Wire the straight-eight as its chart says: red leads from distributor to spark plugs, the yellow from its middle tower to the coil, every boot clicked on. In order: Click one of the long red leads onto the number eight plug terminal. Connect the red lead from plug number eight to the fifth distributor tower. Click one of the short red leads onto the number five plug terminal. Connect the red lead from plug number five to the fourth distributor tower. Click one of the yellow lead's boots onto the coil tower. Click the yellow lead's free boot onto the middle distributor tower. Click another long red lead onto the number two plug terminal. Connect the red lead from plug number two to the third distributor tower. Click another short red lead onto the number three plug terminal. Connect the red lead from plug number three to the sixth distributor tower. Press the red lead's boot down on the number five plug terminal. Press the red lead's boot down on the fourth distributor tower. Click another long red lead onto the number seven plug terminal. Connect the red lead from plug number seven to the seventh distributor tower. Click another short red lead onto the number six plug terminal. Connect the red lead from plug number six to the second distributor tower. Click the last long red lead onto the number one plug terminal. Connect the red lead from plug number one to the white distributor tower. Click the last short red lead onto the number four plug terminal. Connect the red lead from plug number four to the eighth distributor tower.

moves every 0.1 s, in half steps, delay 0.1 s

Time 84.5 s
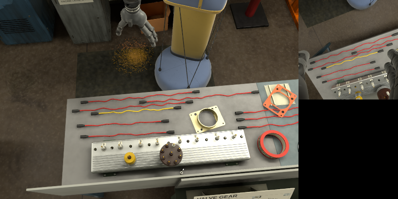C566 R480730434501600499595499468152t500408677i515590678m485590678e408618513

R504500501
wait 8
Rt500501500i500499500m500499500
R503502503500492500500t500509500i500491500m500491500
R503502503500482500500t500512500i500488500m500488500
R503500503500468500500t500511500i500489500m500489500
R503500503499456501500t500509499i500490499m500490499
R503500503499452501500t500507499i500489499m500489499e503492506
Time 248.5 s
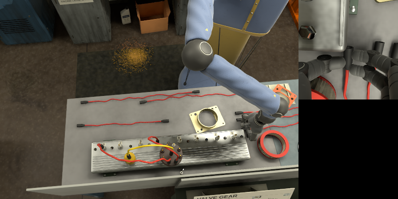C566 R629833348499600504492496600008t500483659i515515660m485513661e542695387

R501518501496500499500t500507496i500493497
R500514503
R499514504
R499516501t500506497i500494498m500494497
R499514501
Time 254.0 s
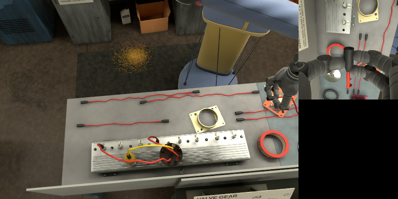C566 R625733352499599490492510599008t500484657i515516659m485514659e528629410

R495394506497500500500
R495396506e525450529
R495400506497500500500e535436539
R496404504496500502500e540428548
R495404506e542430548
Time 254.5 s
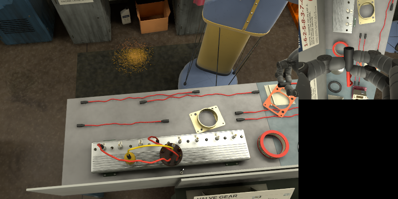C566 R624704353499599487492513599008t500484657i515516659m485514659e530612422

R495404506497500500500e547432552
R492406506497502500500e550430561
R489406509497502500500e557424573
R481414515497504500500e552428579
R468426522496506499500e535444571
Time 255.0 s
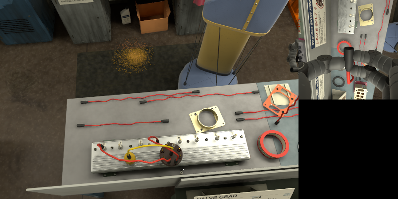C566 R623680354498599485493515599008t500484657i515516659m485514659e539589443

R454444531496510499500e500470550
R439460538497514497500e471488531
R426478546497518497500e451500523
R417490553497520497500e437504526
R412498558497520497500e433508527
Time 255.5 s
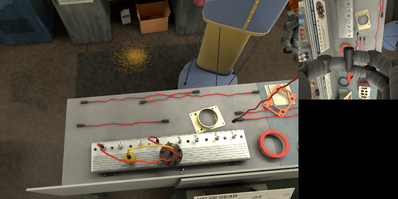C566 R609664362497598481504519598008t500484657i515516659m485514659e531579463

R413498560498522496500e431512529
R414498559498526496500e434514529
R412498555498530496500e437516529
R414500551497536494500e450506541
R416500545498540493500e463500551
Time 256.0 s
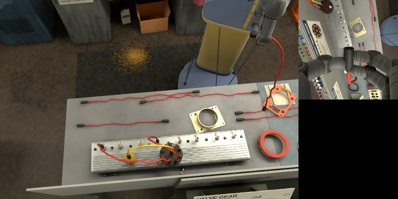C566 R584663377497598478528522594008t500484657i515516659m485514659e508581478

R418498543497544492500e462508541
R416498539495550490500e451518528
R416500536497552489500e450524521
R416500536497554489500e452526521
R418500535497554489500e460522525
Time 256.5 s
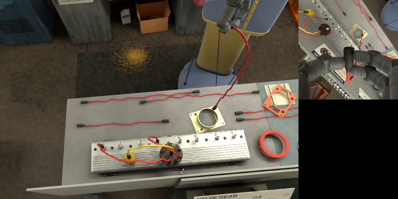C566 R561663388496597477567520572008t500484657i515516659m485514659e491584495

R420498532497552489500e478506540
R422498528495554490500e483504536
R426498523495554490500e476514519
R427500516497552489500e473520505
R427502508497552489500e476522496
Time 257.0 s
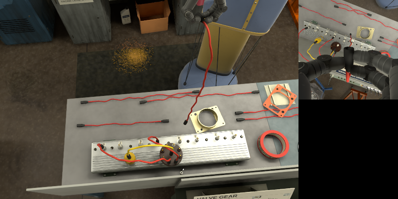C566 R541663395495597475594513532008t500484657i515516659m485514659e480589510

R428502503495554490500e479520491
R429502502495554490500e480518489
R432500502495554490500e494502500
R434500503495552490500e507494507
R432500502495552490500e499502499
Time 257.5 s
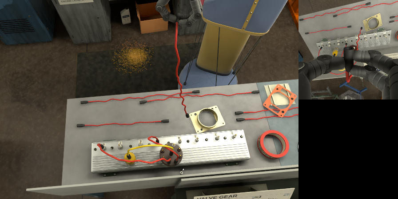C566 R519664395494597475597500476008t500484657i515516659m485514659e473595516

R426502499495554490500e487514488
R422508495495554490500e482518481
R418512491497552489500e481518476
R416512490497552489500e482518472
R412514488497554489500e482520469
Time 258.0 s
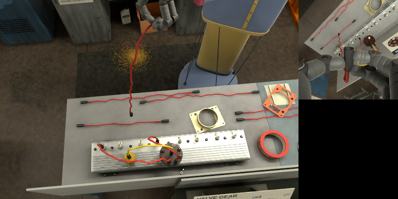C566 R499666393493597476573489432008t500484657i515516659m485514659e468599519

R413516487497552492500e486518465
R416516487497548492500e489516462
R430514489498540493500
R450510494498528496500
R474504498499516499500
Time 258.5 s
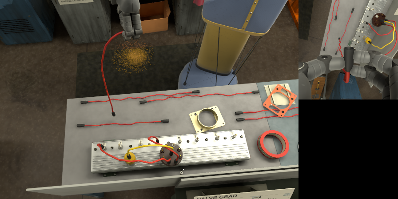C566 R476670389492597479532482407008t500484657i515516659m485514659e463605517

R490500502
hold
hold
R499500504499500501500
hold
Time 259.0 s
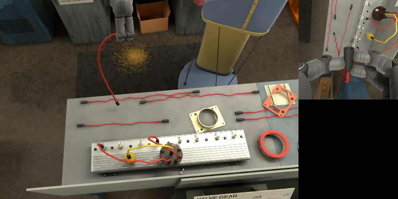C566 R473670388492597479525481405008t500484657i515516659m485514659e462606516

hold
hold
hold
hold
hold
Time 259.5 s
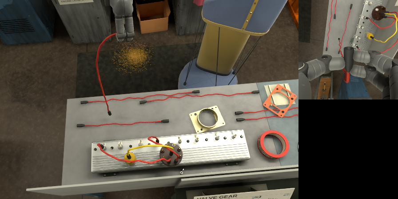C566 R473670388491597478525481405008t500484657i515516659m485514659e462606516

hold
hold
hold
hold
hold
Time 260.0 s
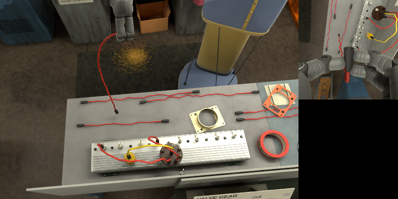C566 R473670388491597478525481405008t500484657i515516659m485514659e462606516

hold
hold
hold
hold
hold
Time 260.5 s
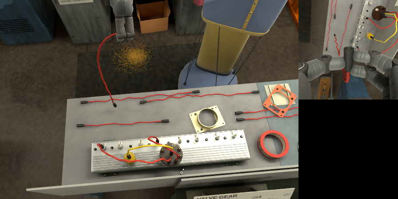C566 R473670388491597478525481405008t500484657i515516659m485514659e462606516

hold
hold
hold
hold
hold
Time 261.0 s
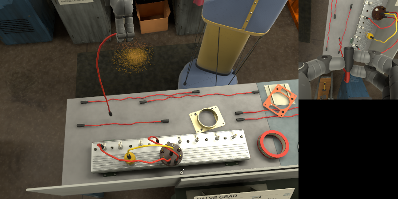C566 R473670388491597478525481405008t500484657i515516659m485514659e462606516

hold
hold
hold
hold
hold
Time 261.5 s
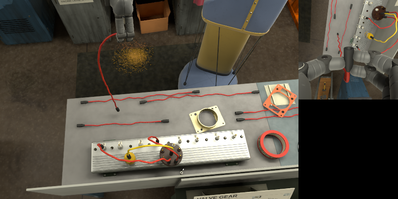C566 R473670388491597478525481405008t500484657i515516659m485514659e462606516

hold
hold
hold
hold
hold
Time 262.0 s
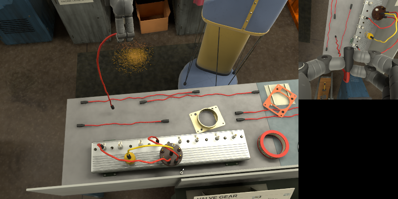C566 R473670388491597478525481405008t500484657i515516659m485514659e462606516

hold
hold
hold
hold
hold
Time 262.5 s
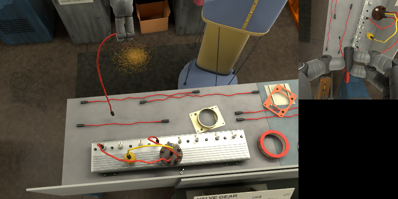C566 R473670388491597478525481405008t500484657i515516659m485514659e462606516

hold
hold
hold
hold
hold
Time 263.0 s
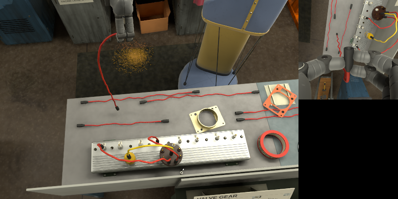C566 R473670388491597478525481405008t500484657i515516659m485514659e462606516

hold
hold
hold
hold
hold
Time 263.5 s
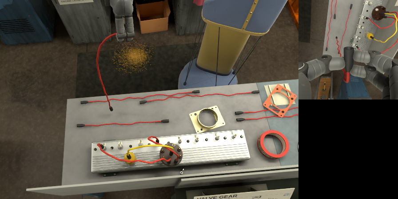C566 R473670388491597478525481405008t500484657i515516659m485514659e462606516

hold
hold
R496514504
R492532503e492510476
R486558503500498497500e481524479
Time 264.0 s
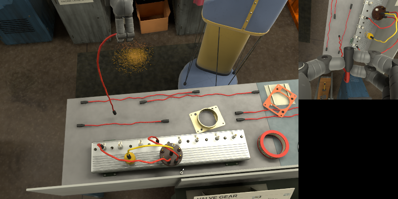C566 R473672388491597478525481405008t500484657i515516659m485514659e461606516

R487580502498496496500e468540481
R504588498491490495500e459554488
R530584495486482495500e456558497
R554578493480476498500e453566500
R570574490476472499500e445584494
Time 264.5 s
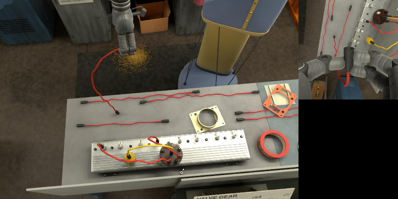C566 R473690387496597475530477407008t500484657i515516659m485514659e452618519

R577572488473470499500e449586493
R575572485472470501500e460572495
R575572485470470502500e469562495
R577572488470470502500e473558491
R576572489470472502500e476556485
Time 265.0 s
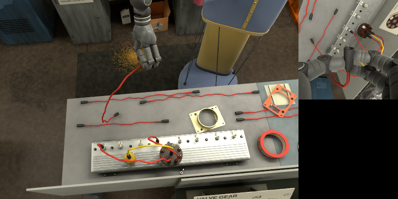C566 R494712381504587452555457428008t500484657i515516659m485514659e440638521

R576572487470472505500e477554478
R576572487469472507500e481552468
R576574487468474508500e482554461
R575574485466476509500e485552452
R573574484469476509500
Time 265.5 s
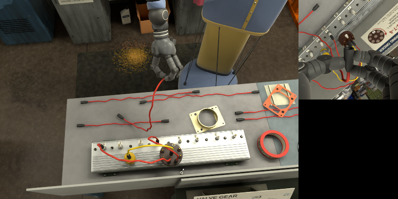C566 R516732376513572432573447457008t500484657i515516659m485514659e434651517

R572570482472478509500
R567568481472482509500
R560564480473484511500e494566425
R556560481476484511500e497566428
R555558480478484509500e498574432
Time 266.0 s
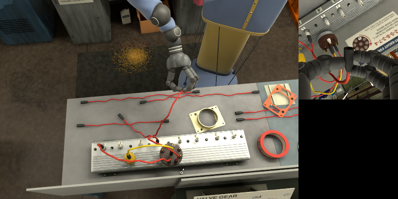C566 R535751369520556419584448485008t500484657i515516659m485514659e432666502

R553556479479486508500
R550554479480488509500
R550556479479488510500
R550558479476490511500e512602426
R550556479476490511500e521604426
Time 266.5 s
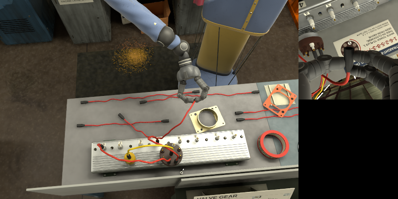C566 R548764363524545414589455502008t500484657i515516659m485514659e432686485

R552558477478490512500
R552558480476492511500
R553560479476492511500e539614430
R557564474475492512500e550614424
R561564470473492513500e559614423
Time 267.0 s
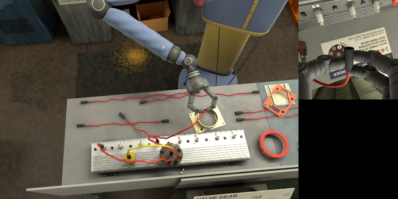C566 R564782355528530409593468518008t500484657i515516659m485514659e439714467

R556556467473494513500e559602432
R546544463475494512500e556580440
R534532458476496511500e552562448
R526520455479498510500e548546452
R523514450480500509500e547540453
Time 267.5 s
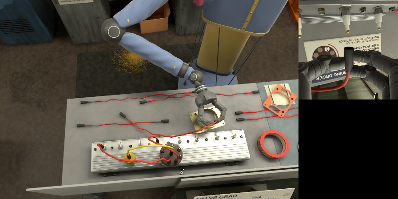C566 R577795344531513406594485529008t500484657i515516659m485514659e452738452

R521510448480500509500e545534455
R517508456485500508500e538520459
R510506469489500506500
R505504486
hold
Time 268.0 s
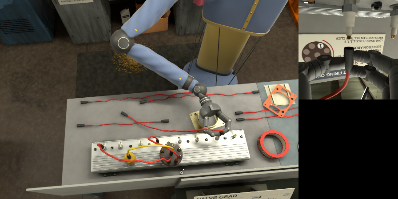C566 R582798331531501405595497531008t500484657i515516659m485514659e462746443

hold
hold
hold
hold
hold
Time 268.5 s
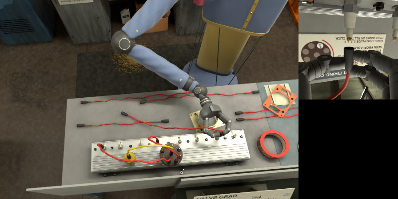C566 R582798331531501405595497531008t500484657i515516659m485514659e463747442

hold
R497508506499500501500
R497518506500500503500
R497522506
R499520504
R500520506
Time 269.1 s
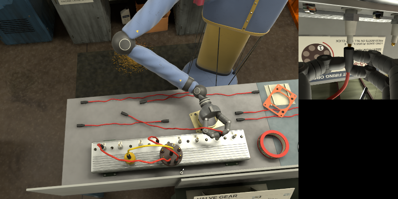C566 R582801331531501405595498531008t500484657i515516659m485514659e463748443

R500518506e512508490
R499520504e511506488
R497522503
R499522504
R499524504
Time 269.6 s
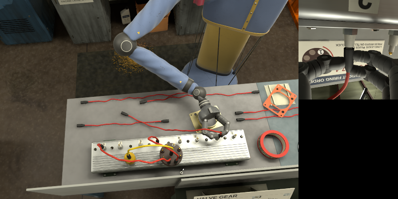C566 R582806331531501405595498531008t500484657i515516659m485514659e464751443

R499520504
R499520504
hold
hold
R499506504t500519488i500483491m500484491
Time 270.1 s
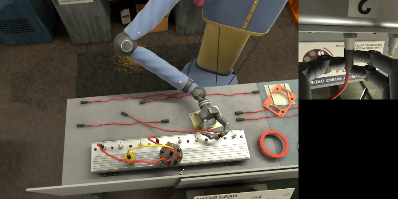C566 R582807331531501405595498531008t500484657i515516659m485514659e465752443

R499494504t500509495i500493496m500494496
R499494504t500496500i500503500m500506500
R499494504t500491502i500507501m500510501
Rt500490502i500507501m500510502
R499496507i500506501
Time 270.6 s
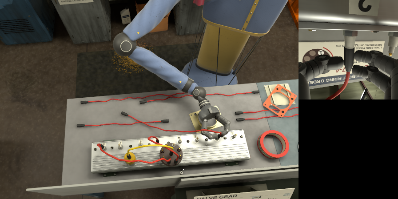C566 R582806331531502405595498531019t500478658i515521660m485520659e464751443

R495496517t500498500i500502500m500503500e501494496
R491496527m500501500
R487494537m500499500
R484492549
R478486564e470522557
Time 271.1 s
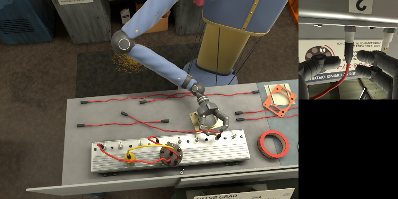C566 R580805338531502405595498531027t500474658i515524660m485524660e462751446

R472482579e460518572
R460482586503498506500e451484566
R449482581510498512500e445450561
R435486568518498519500e434416564
R424486557525496526500e433386566
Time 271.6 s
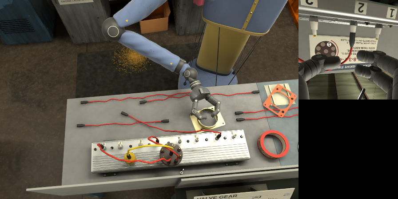C566 R569800358531510405595503532027t500475658i515524660m485524660e449748465

R421488549528496529500e433386583
R425490545528494529500e443408598
R426492543528492529500e453418599
R428492542526490528500e463428594
R430492539528490526500e475440579
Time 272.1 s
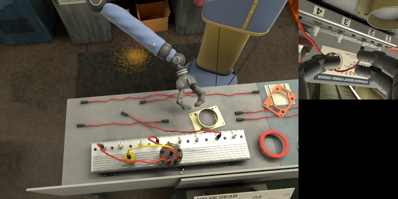C566 R549798371529539413590519538026t500475658i515524660m485523660e432724492

R429494537529490525500e483434556
R426494537529490525500e490424531
R423494535529490527500e495422511
R413502528532488527500e499428499
R403510518533486526500e500434486
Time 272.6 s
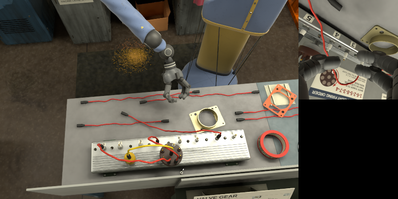C566 R530797381524565428580529553026t500475658i515524660m485523660e426707510

R398520506532486525500
R397528496532488525500
R396532490532486522500
R398530489530486520500e511466433
R398532489530486520500e512466426
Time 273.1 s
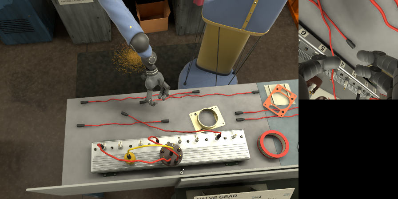C566 R502804382517586452566526571026t500475658i515524660m485523660e426695509

R399530487530486520500e516472416
R399530487529484519500e519474413
R399532487530484518500e524478402
R399532487530484518500e528484395
R409536486529484516500e532490390
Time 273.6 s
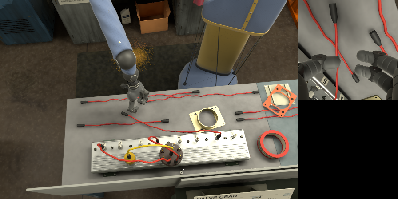C566 R478813380509597477552516584026t500475658i515524660m485523660e430688494

R433548478526486513500e539502380
R460556473520490511500e543514379
R479548475514492508500e537516403
R491532486509496505500e529516428
R497514494e520514453
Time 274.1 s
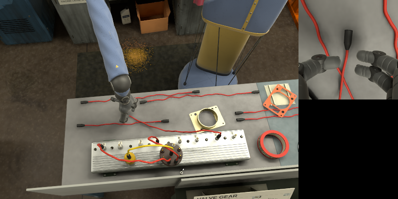C566 R462826374501600499540500592026t500475658i515524660m485523660e437688471

Re512508473
hold
hold
hold
R494504503i500499500m500499500
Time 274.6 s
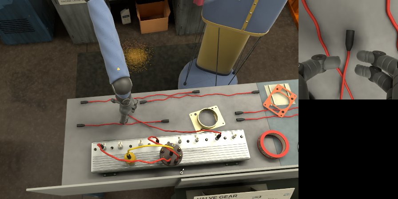C566 R462827373500600500540500592026t500475658i515524660m485523660e438689468

R482520510t500505500i500495500m500495500
R469538518500502503500
R468542519502502504500i500495500m500495500
R473536513500502503500t500503500i500495500m500495500
R485524508t500503500i500495500m500495500
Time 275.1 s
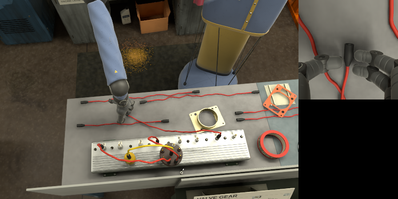C566 R456835376498600501541500591017t500479658i515519660m485518660e438692469

R495518506t500503500i500495500m500495500
R499510504t500499500i500499500m500499500
R499508504t500507496i500494497m500494497
Rt500516490i500487492m500487493
Rt500523485i500482489m500482490
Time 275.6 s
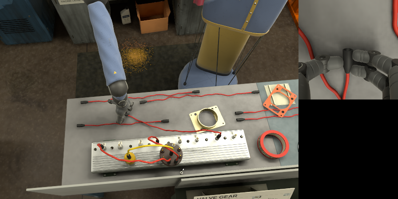C566 R455838377498600500541501591011t500481657i515515659m485514659e437694469

Rt500521487m500483491
Rt500521487i500481490m500482491
R497500503
R497494503
R499486501m500481490
